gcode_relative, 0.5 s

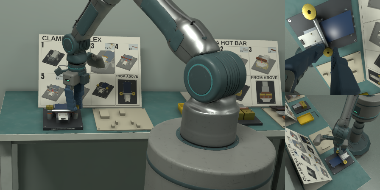R 597 289 61, 6 -5 -100, 76 -65 8, 24. Camera -1053 498 727, 90 -25 -34, -24 -97 7

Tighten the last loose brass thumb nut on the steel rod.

G91 G1 X0.2 Y-1.4 Z0.2 A0.2 B0.0 C-1.0 S39.4
